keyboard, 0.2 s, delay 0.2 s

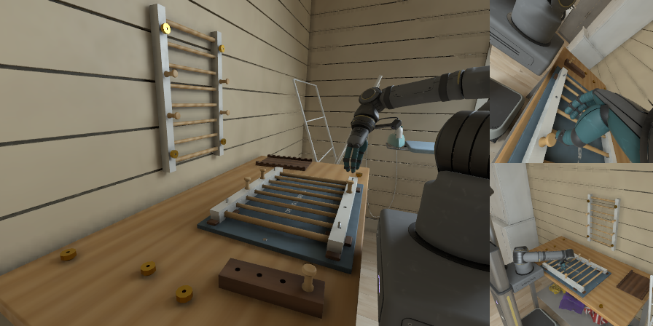R 317 180 672, -2 100 0, -73 -1 -69, 30, tips 13 18 105, 20 61 106, 5 61 105. Base. Camera 309, 0 24 97, 100 0 0

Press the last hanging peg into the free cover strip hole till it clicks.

> a12 s52 q9 x1
